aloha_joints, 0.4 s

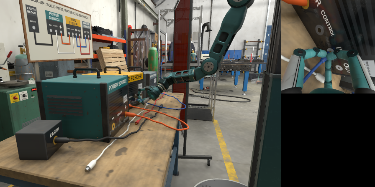R joints 11 13 65 52 -61 5, 619 13 54, 89 9 -45, 31 -84 44, 8, tips 0 -13 137, 3 2 132, -16 10 138. Torso joints 764. Base. Camera 116 1028 344, 42 -88 -22, -90 -43 -1
[0.187, 0.234, 1.136, 0.901, -1.072, 0.085, 0.05, 0.000, -0.013, 0.137, 0.003, 0.002, 0.132, -0.016, 0.010, 0.138, 0.764, 0.000, 0.000, 0.000]

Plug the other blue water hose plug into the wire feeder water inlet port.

[0.192, 0.241, 1.097, 0.960, -1.023, -0.006, 0.00, 0.000, -0.004, 0.130, 0.000, 0.000, 0.129, -0.005, -0.001, 0.128, 0.765, 0.000, 0.000, 0.000]
